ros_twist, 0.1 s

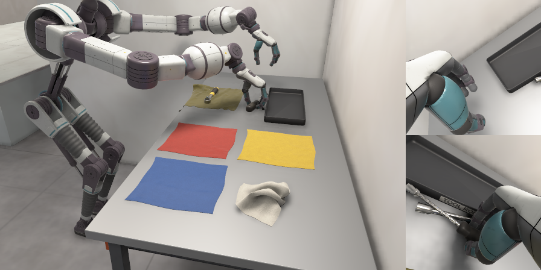R 915 24 882, -1 0 -100, 99 -16 -1, 23, tips 22 40 152, 30 83 154, 6 84 153. L 935 332 1005, 0 -1 -100, -100 4 0, 50, tips 21 -23 153, 30 -93 154, 6 -93 155. Base. Camera 1040 -1446 1435, -22 87 -44, 97 24 0

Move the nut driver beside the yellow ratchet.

right_twist: {linear: {x: 0.000, y: 0.000, z: 0.000}, angular: {x: 0.00, y: 0.00, z: 0.00}}
right_gripper: {position: 0.009}
right_thumb: {thumb_x: 0.000, thumb_y: 0.000, thumb_z: 0.000}
right_index: {index_x: 0.000, index_y: 0.000, index_z: 0.000}
right_middle: {middle_x: 0.000, middle_y: 0.000, middle_z: 0.000}
left_twist: {linear: {x: 0.000, y: 0.000, z: 0.000}, angular: {x: 0.00, y: 0.00, z: 0.00}}
left_gripper: {position: 0.050}
left_thumb: {thumb_x: 0.000, thumb_y: 0.000, thumb_z: 0.000}
left_index: {index_x: 0.000, index_y: 0.000, index_z: 0.000}
left_middle: {middle_x: 0.000, middle_y: 0.000, middle_z: 0.000}
cmd_vel: {linear: {x: 0.000, y: 0.000}, angular: {z: 0.00}}
